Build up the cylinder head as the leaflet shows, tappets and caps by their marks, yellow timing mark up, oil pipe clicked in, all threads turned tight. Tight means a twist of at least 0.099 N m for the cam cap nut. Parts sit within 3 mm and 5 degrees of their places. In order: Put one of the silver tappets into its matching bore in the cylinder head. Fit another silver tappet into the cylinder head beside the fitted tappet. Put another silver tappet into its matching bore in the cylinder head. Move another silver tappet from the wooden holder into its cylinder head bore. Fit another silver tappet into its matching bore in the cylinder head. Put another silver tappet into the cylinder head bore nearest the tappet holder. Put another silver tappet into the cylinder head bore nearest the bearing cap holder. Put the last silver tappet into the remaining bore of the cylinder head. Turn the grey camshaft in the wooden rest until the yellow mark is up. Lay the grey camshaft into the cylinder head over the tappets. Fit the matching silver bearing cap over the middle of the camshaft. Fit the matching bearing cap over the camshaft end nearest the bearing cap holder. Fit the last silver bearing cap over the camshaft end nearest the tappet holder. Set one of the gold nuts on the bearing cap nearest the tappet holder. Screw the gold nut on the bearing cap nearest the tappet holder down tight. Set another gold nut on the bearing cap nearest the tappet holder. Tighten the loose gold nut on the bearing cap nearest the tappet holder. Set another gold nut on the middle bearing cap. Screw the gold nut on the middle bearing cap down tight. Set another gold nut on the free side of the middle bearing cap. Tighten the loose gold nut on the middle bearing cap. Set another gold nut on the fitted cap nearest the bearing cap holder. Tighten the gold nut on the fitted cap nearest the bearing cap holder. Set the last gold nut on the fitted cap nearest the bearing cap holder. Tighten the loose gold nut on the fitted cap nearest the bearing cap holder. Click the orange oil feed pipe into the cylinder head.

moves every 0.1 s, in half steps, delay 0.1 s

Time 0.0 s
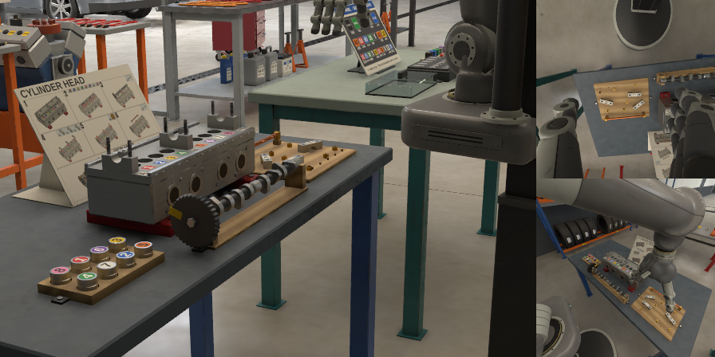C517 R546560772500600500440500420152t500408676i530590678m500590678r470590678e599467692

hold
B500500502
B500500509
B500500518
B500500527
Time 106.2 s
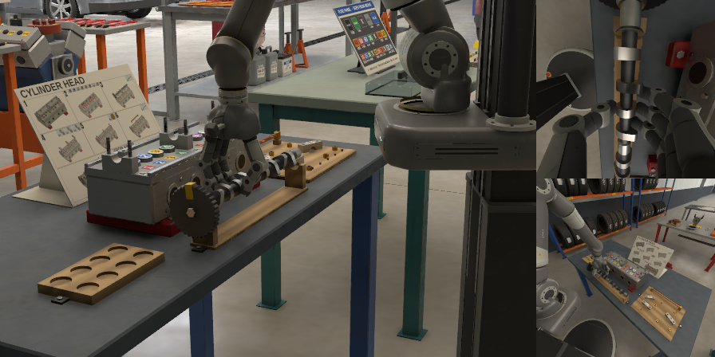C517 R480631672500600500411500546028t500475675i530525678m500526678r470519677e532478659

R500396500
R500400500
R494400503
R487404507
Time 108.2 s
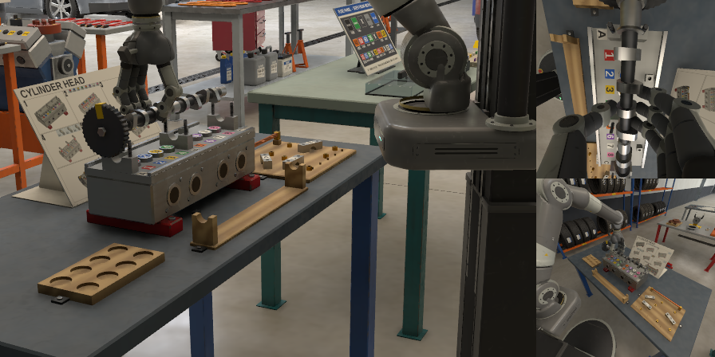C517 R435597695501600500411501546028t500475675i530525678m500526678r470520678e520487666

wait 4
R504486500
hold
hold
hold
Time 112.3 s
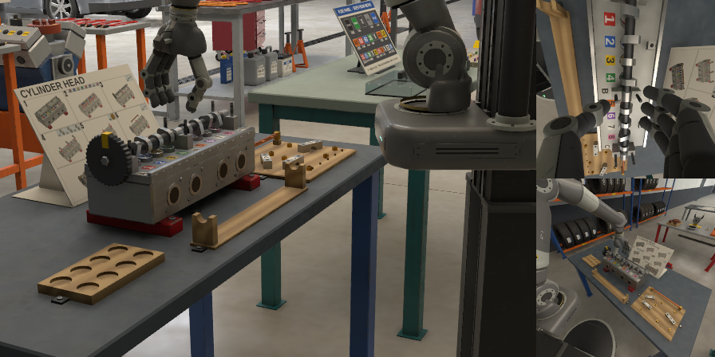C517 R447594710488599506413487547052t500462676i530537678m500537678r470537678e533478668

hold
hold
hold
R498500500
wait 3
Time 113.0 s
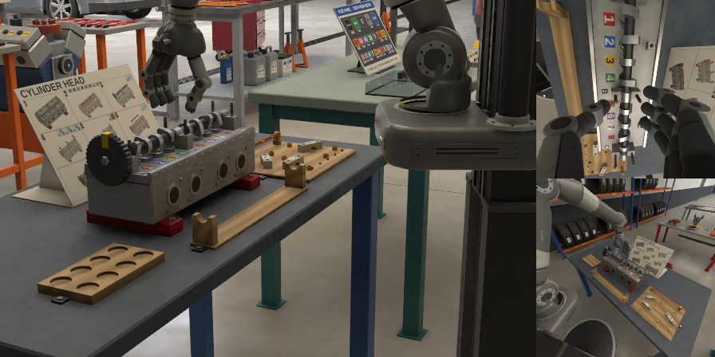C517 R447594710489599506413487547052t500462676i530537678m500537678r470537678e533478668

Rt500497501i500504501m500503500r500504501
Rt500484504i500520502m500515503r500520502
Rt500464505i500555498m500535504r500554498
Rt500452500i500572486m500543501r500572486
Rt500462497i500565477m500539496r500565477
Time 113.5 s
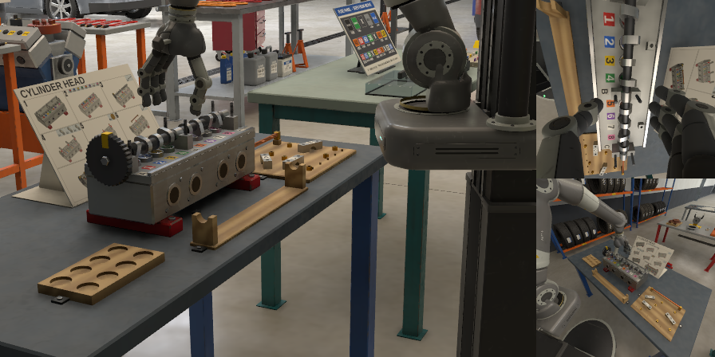C517 R447594710489599506413487547095t500441681i530571681m500559683r470571681e533478668

Rt500478496i500530486r500530486
Rt500486496i500516489r500516489
Rt500492497i500508493r500509493
Rt500495498
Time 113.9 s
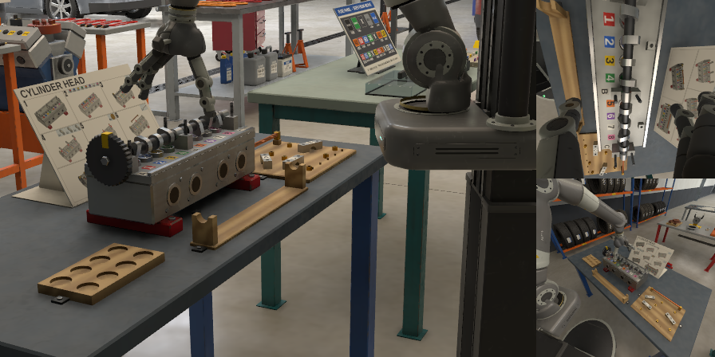C517 R447594710489599506413487547152t500409677i530622659m500590678r470622660e533478668

R509502511500504500500t500507499m500492500
R521504530500514500500t500511499m500488500
R538508553498526498500t500511500m500488500
R554512574498538498500t500509499m500489499
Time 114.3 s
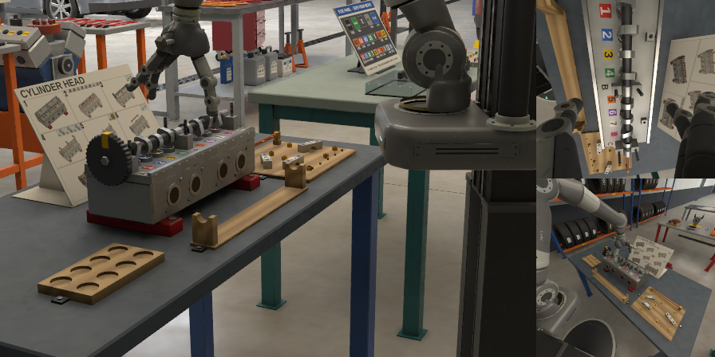C517 R450595714489599507416487553140t500416677i530619662m500580678r470625657e533478668

R564514590498544498500t500508500m500489500
R568514594498548500500t500507500m500489500
R572516597500550498500t500507500m500488500
R572516597500548498500t500507499m500488500
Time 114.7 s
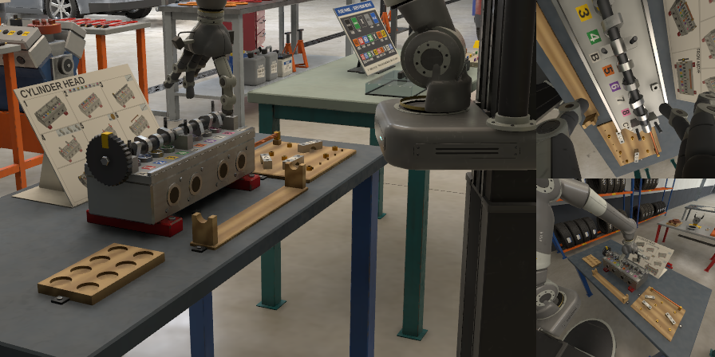C517 R464598734493599508440489579119t500425677i530619662m500567678r470625657e534478673

R568522594498546498500t500507499m500489500
R568530594498546498500t500508499m500495500
R566538594500546500500t500509500m500496500
R564544592500546500500t500509500
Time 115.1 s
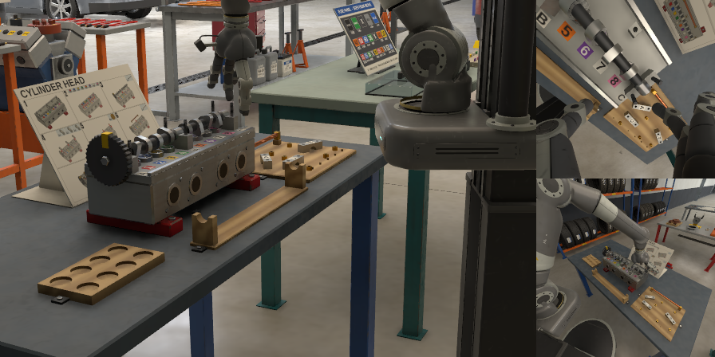C517 R482605758498600508477491597098t500435676i530619662m500556678r470625657e530483683

R564546590498546500500t500500501
R564548590500546500500t500508501i500504497m500483499r500498501
R566548590500544500500t500501500i500506495m500499500r500500499
R565546588500544500500t500505499m500503500
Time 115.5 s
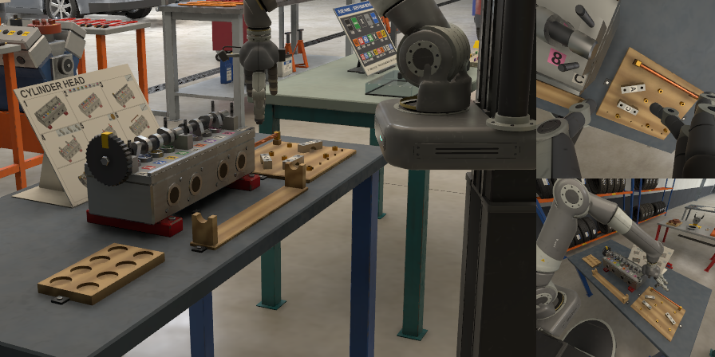C517 R495614776501600507508493599085t500439677i530620661m500548678r470622659e526490693

R564546590500544502500t500503499i500503497m500501500r500504497
R564548590500544502500m500504500
R566548590500544500500
R564546590500544500500i500503497
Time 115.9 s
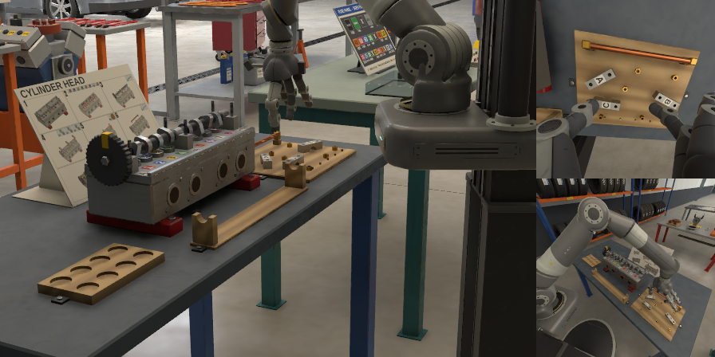C517 R509625796503600505542495591085t500443676i530622659m500551678r470623658e523502708

R563546585500544502500
R559542581502542502500
R549534568502534502500
R533524548502522502500
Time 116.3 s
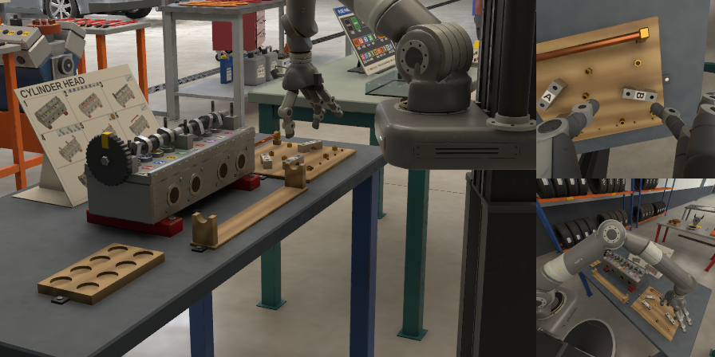C517 R523635815504600503569495572088t500443676i530622659m500554678r470624657e525517724

R519514526502512500500
R509504509
hold
hold
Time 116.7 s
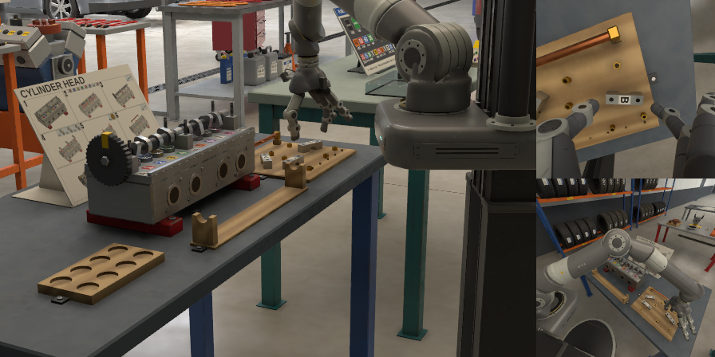C517 R527638820503600503575496566088t500443676i530622659m500554678r470625657e527524730

R498500500500500500500
hold
hold
R500518500
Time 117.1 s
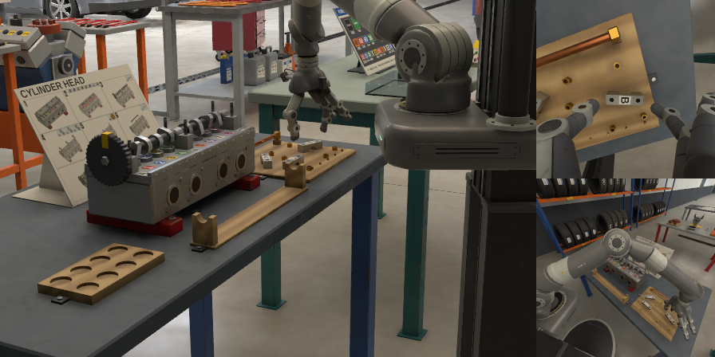C517 R527638820503600503575496566088t500443676i530622659m500554678r470625657e527524730

R500534502
R502540502
R500536502
R500520500
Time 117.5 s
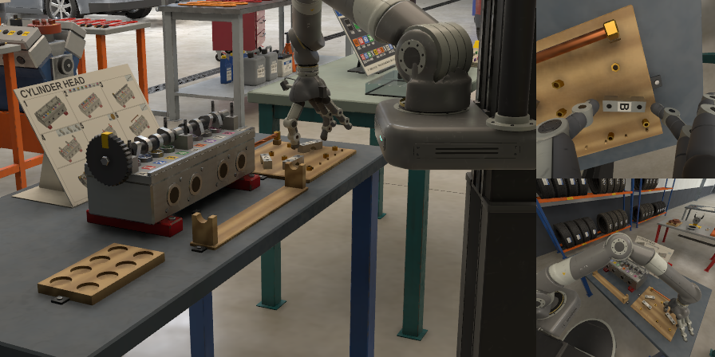C517 R527646821503600503575496566088t500443676i530622659m500554678r470625657e527529732

hold
hold
hold
Rt500505500i500502498m500496500
Rm500495500
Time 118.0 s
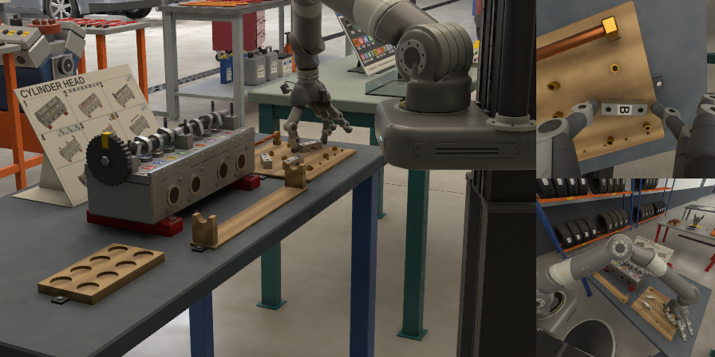C517 R527647820503600503575496566088t500443676i530622659m500554678r470625657e527529733

Rt500505500m500495500
Rt500505500m500495500
Rt500501500m500499500
Rt500510499i500502498m500485498r500497502
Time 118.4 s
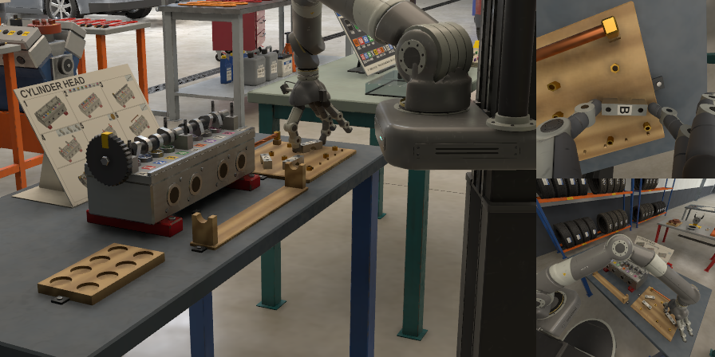C517 R527647820503600503575496566076t500449676i530621660m500548678r470625657e527529732

Rt500523496i500499501m500466492r500494505
Rt500534492i500495504m500452484r500493506
R500496500t500527495i500489508m500461489r500492506
R498476498t500522496m500469491r500492506
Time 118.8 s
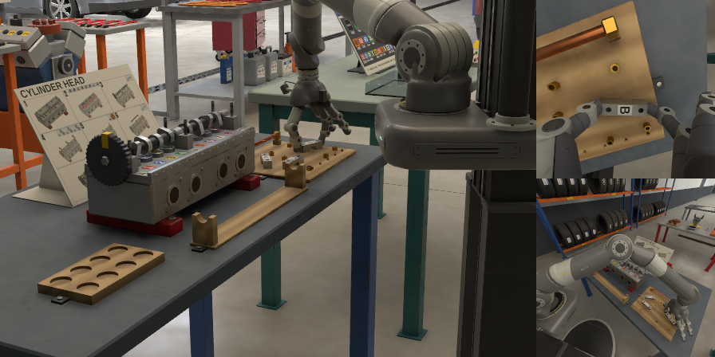C517 R527647820503600503575496566069t500452675i530618663m500544677r470619662e527529733

R493452491500496500500t500516498i500492506m500478494r500492506
R475440467500484500500t500509499i500492505m500487497r500492505
R456436443500472500500t500505500i500492505m500493499r500492505
R444436427500462500500t500503500i500497502m500495499r500492505
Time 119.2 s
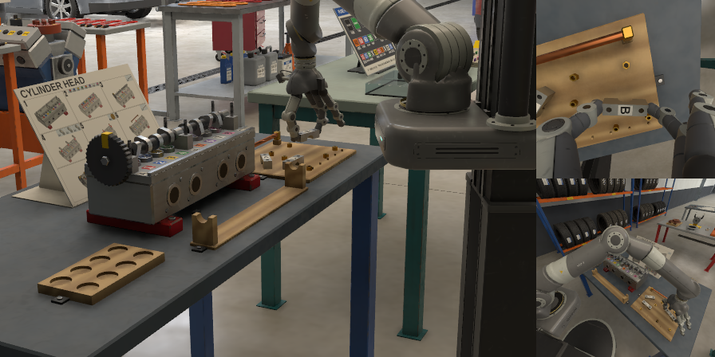C517 R523636816503600503569496572071t500451675i530607671m500545677r470609669e526522728

R439438419500458500500m500495499r500493504
R437440416498456498500t500503500i500504497m500496499r500500499
R435440416498456498500t500502500i500508494m500497500r500506496
R435440416498458500500i500509494r500511494
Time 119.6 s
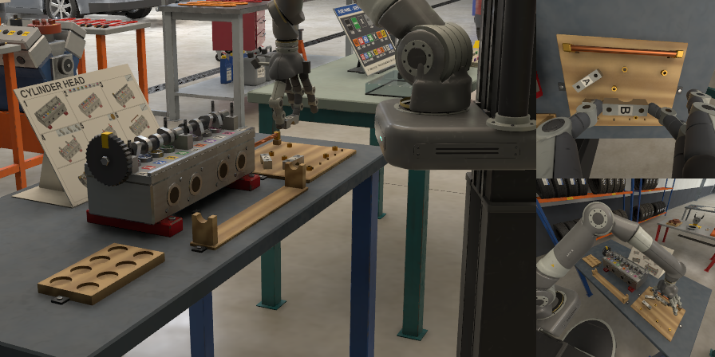C517 R507621796502600505539495592073t500451676i530608670m500546677r470604671e524501709

R437440416498458500500i500507495r500510494
R439440417498456500500t500502500i500505496m500497500r500507495
R437440416498456500500i500505496r500505496
R435440418498458498500i500504497r500505496
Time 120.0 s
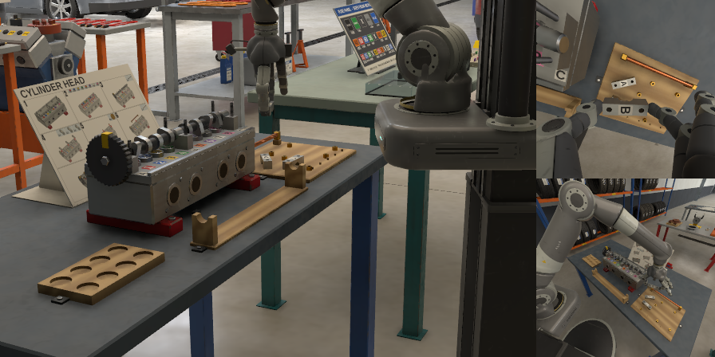C517 R493608777499600505506495600073t500450676i530616664m500547677r470615665e527489694

R435440418498458498500
R435444416498456500500r500501499
R435450414498456500500i500499500m500496499
R432468410498454500500
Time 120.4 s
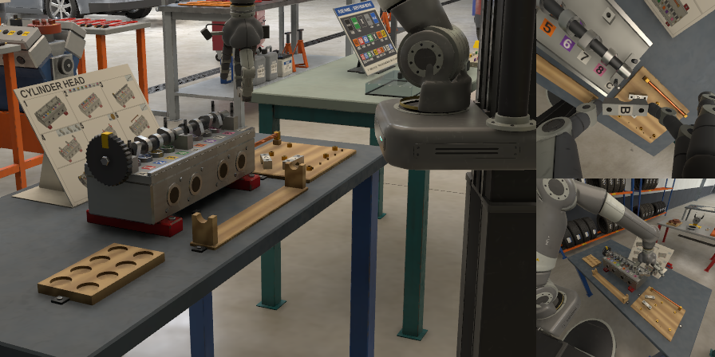C517 R481596761498600505476495597073t500450676i530618662m500547677r470618662e531483686

R428488407498452500500i500499500r500499501
R426498405498450498500
R428498405500450500500i500501500m500497500r500500501
R426498405500452500500r500501499
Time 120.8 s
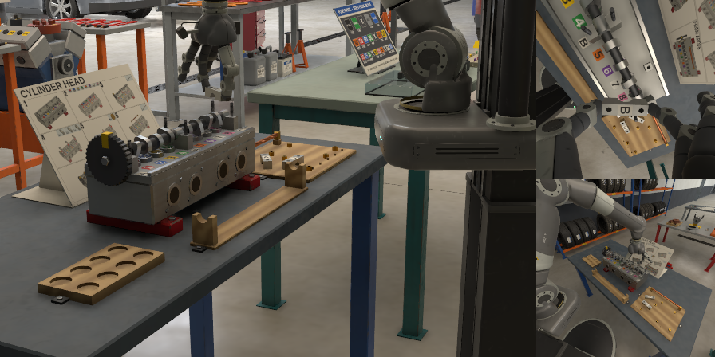C517 R465594740498600504442496581073t500450676i530617663m500546677r470617663e532481678

R428498407498452500500i500501499m500498500
R431500412498454500500i500501499r500502499
R440502421500460500500
R460512447500472502500t500502500r500502499
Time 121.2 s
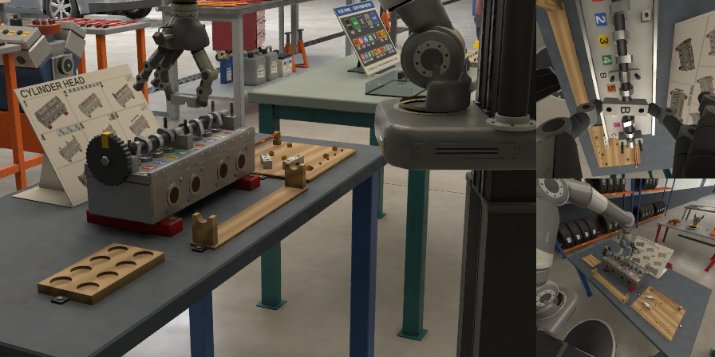C517 R449593719497600503416496555073t500450676i530618662m500547677r470619662e529481673

R479520473498486502500i500501499
R493516493i500501499r500502498
hold
Rt500503500m500495500
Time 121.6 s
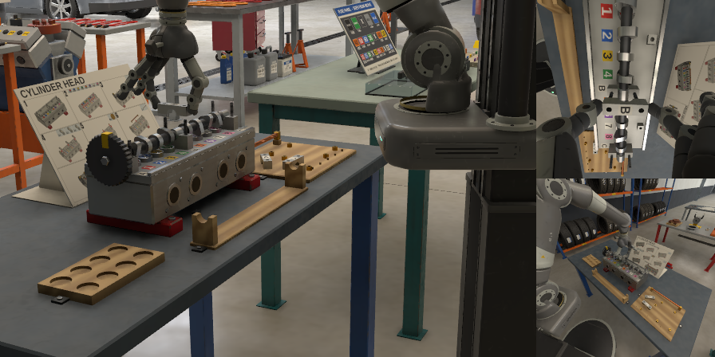C517 R444597714496600502412496546073t500450676i530620661m500547677r470620661e526483672

R502498500t500506500i500497503m500491499r500501499
Rt500508499i500493506m500488498r500497502
Ri500492506r500494504
R500498500500498500500t500507499i500492506m500491499r500494504
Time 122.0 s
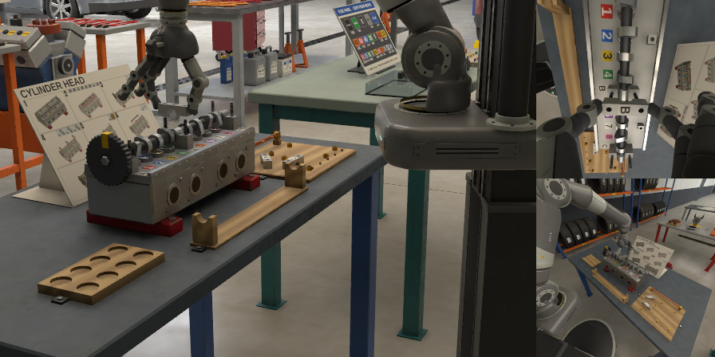C517 R445597714496600502412496547071t500451676i530616664m500546677r470615665e526483672

Rt500505500i500492505m500493500
R500500500t500504500i500494504m500495500r500504497
Rt500503500i500498501m500496500r500508494
R500508496504500496500i500502499r500511492
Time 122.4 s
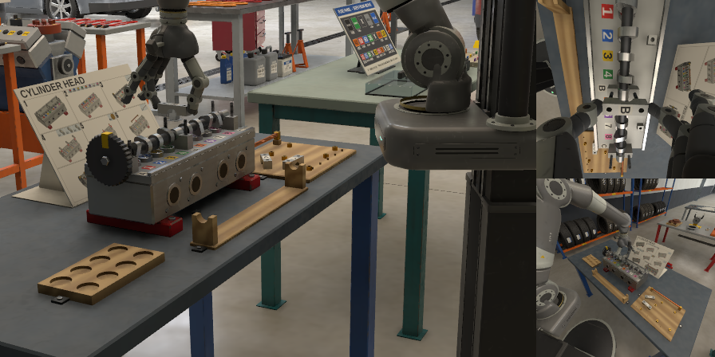C517 R445597714496600502411496546072t500451676i530608670m500546677r470606671e526483672

R501514494507500493500i500504497
R499516494m500495499
R498518498t500504500i500501499m500492499
R502524500t500505500i500497502m500491499r500503497
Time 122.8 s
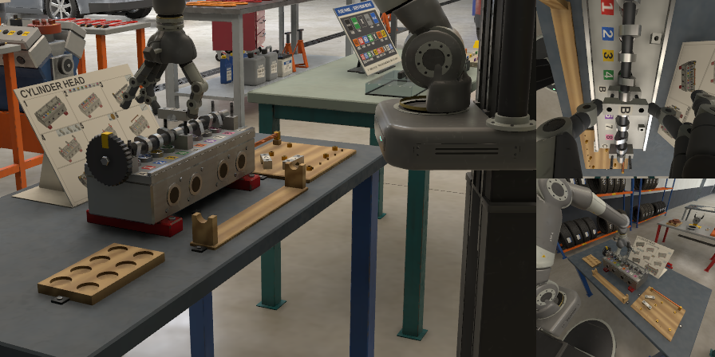C517 R445600713499600505411497546072t500451676i530611668m500546677r470612668e524484671

R500530500i500494504r500502499
R500532500t500506499i500493504r500501499
R500530500t500507499i500494504m500491499r500501499
R500518500i500494503r500498501
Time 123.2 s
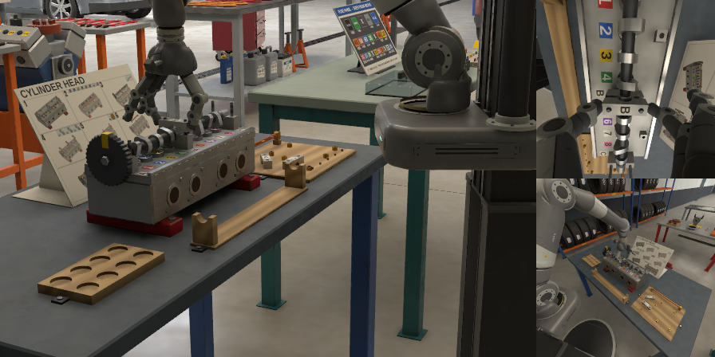C517 R445606713499600505411497546072t500451676i530605671m500546677r470612667e521486672

Rt500506499i500495503r500495503
Rt500505499i500497501m500493499r500495503
Ri500501499m500494499
Rt500503500m500496500
Rt500501500i500501500m500498500r500501499
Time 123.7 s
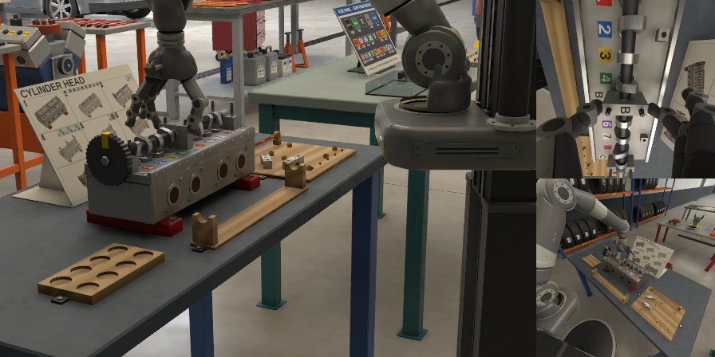C517 R445608713499600505411497546072t500451676i530601673m500546677r470607670e520487672

R500498500t500499500i500499501m500500501r500502499
Rt500498500m500502501
R502494500t500497500m500503501
R504474502500502500500t500496500m500504500
R511456509500506500500t500493500i500512493m500507500r500507495
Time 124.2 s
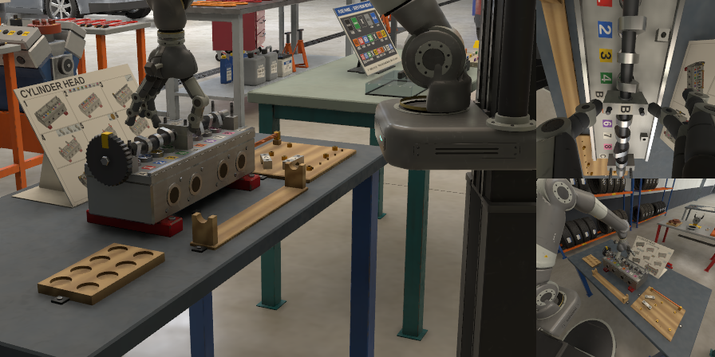C517 R445607713499600505411497546077t500449676i530600674m500549678r470609669e521487672

R536460534498526500500i500516490r500511491
R565476564498546500500i500516489r500512491
R582486580500554502500i500513490r500509492
R587490584500558502500i500510492r500506495
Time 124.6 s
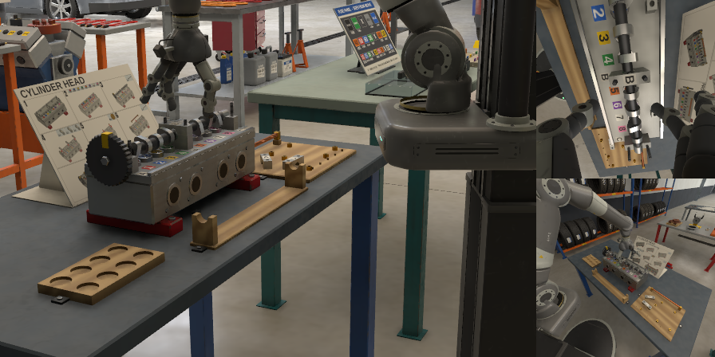C517 R455599723500600504425497566089t500443676i530616664m500555678r470620661e527483672

R587490582498560500500
R585494584500558500500
R583506582500558500500
R584522578500556500500i500501499r500505496
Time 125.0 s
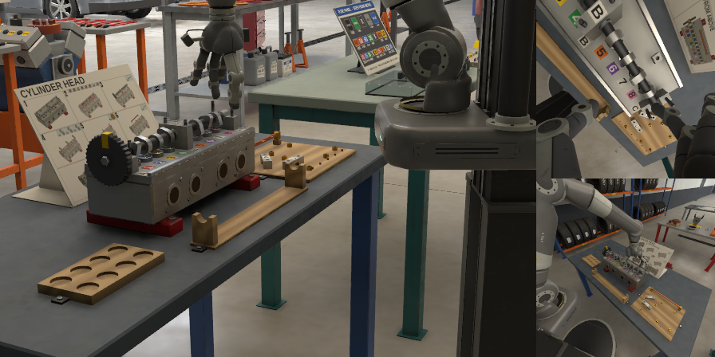C517 R474598742500600504463497593089t500443676i530624658m500555678r470621661e533480676

R578544575502552500500
R573560570502550500500
R569570566502548500500r500501499
R567574566502546500500e467536545
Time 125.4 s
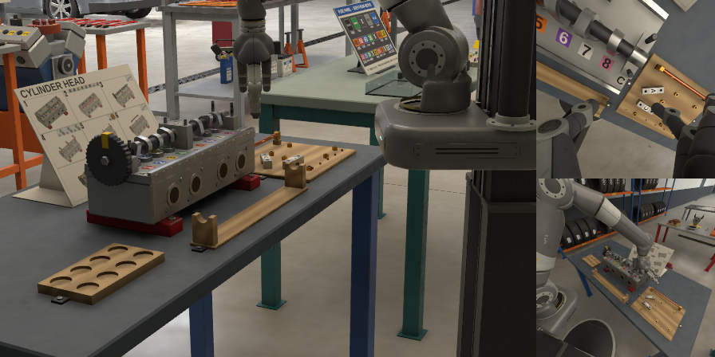C517 R494611760502600503508496600089t500442676i530625657m500555678r470625657e529484686

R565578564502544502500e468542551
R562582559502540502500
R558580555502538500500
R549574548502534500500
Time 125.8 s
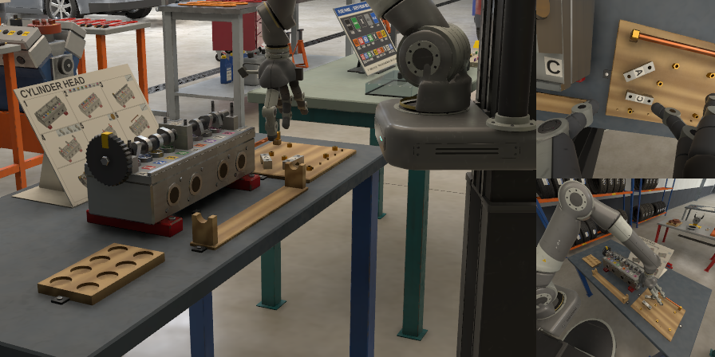C517 R506626772502600503536497593089t500442676i530625657m500555678r470625657e524492695

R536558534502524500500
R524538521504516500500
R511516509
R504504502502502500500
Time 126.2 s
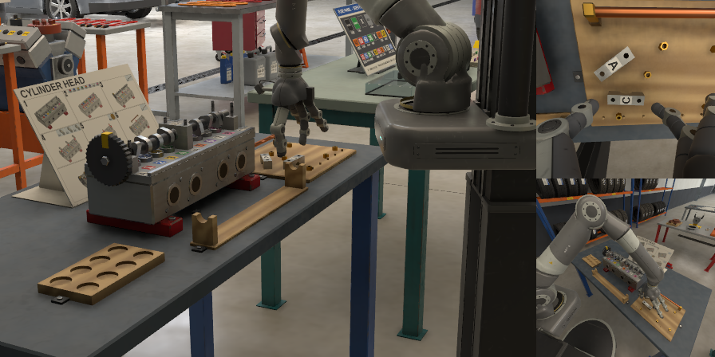C517 R514638779503600504552496585089t500442676i530625657m500555678r470625657e521501705

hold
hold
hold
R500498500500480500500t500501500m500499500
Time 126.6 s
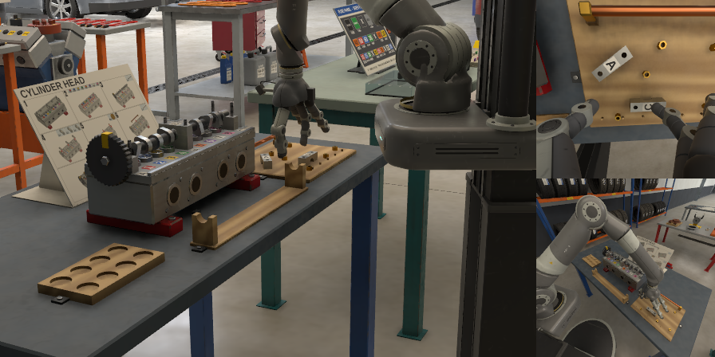C517 R514638779502600504552495585089t500442676i530625657m500555678r470625657e521501705

R502500502500458500500
R506500505500436500500
R508500505498420500500
R508498505500412500500
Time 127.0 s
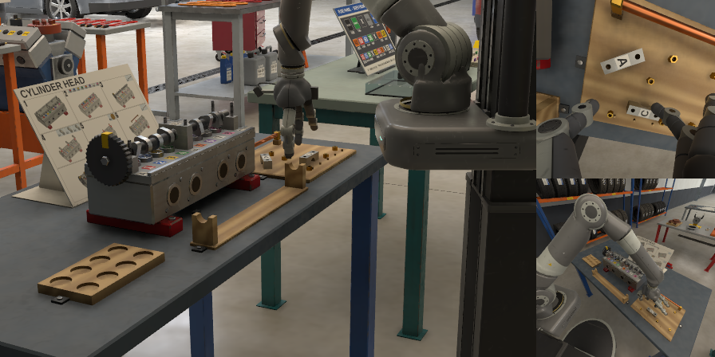C517 R514638780501600505516495599088t500443676i530625657m500554678r470625657e525499707

R507500507500408500500
R507500507500406500500
R507500507498406502500
R508500505498406500500
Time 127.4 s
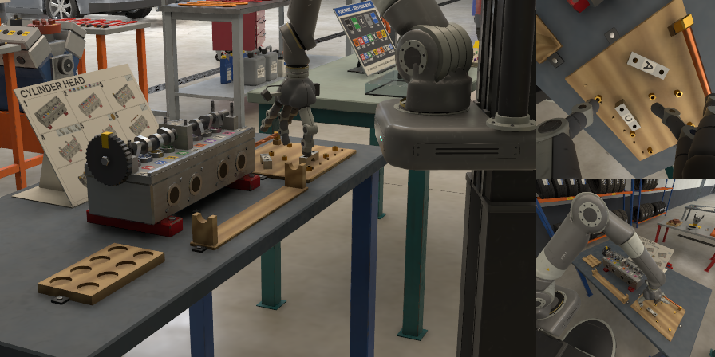C517 R516638781498600504446495584088t500443676i530625657m500554678r470625657e535496713

R507498507500408500500
R505498507500408500500
R507500507500406500500
R507500507500406502500
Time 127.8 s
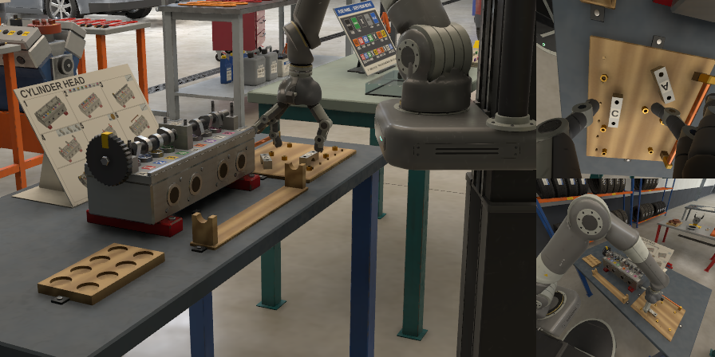C517 R517638782496600501404496527088t500443676i530625657m500554678r470625657e545496719

R507500507500408502500
R507500507500408500500
R505500507500408500500
R505500507500412500500
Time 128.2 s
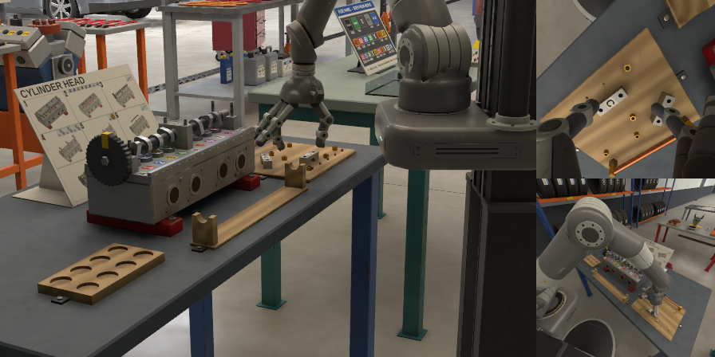C517 R519638784496600498411496455088t500443676i530625657m500554678r470625657e555497725

R508500505500420500500
R504500504500438500500
R502500502500460500500
R502500500500480500500
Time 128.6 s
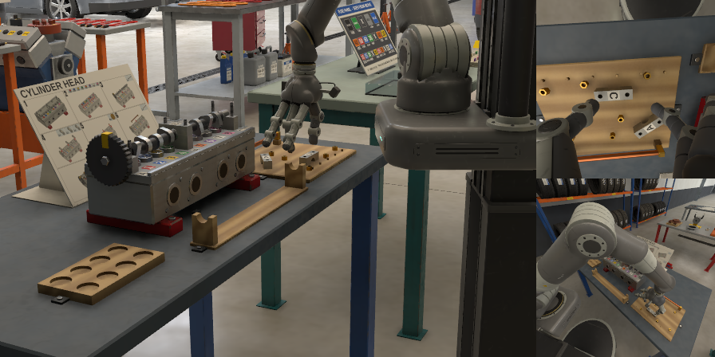C517 R520638785497600496447496415088t500443676i530625657m500554678r470625657e560499729

R500500500
hold
hold
hold
R511500507
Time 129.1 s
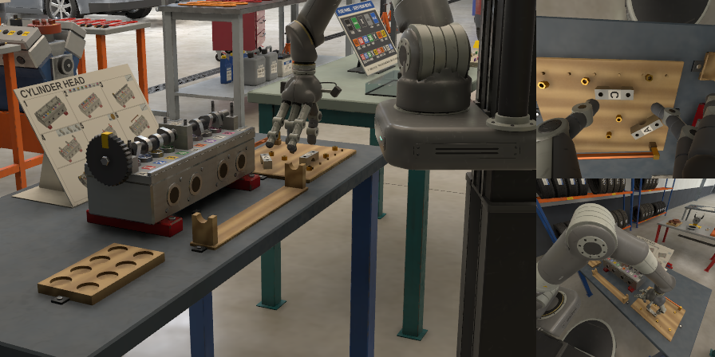C517 R520638785498600496452495413088t500443676i530625657m500554678r470625657e561500729

R520500516500498500500
R522500519
R516500516
R507500507
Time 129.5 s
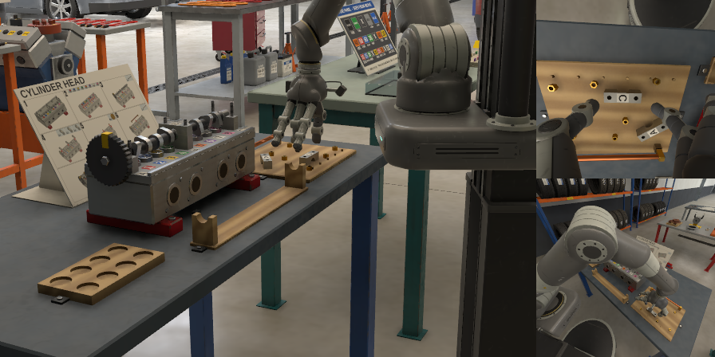C517 R524638788497600496453495412088t500443676i530625657m500554678r470625657e563500730

hold
hold
hold
R500518500
R500536498
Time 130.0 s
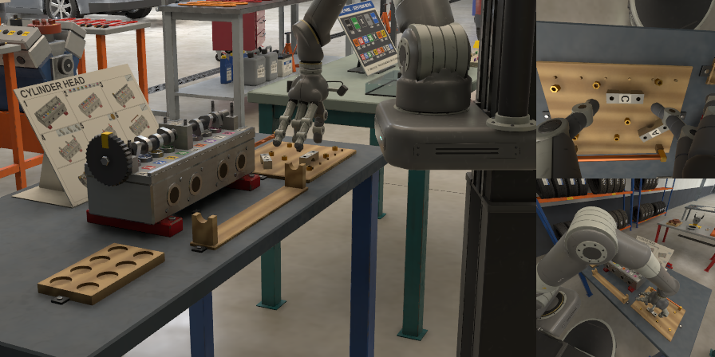C517 R524638789498600496453495412088t500443676i530625657m500554678r470625657e564501731

R500540498
R500534498
R500518498
hold
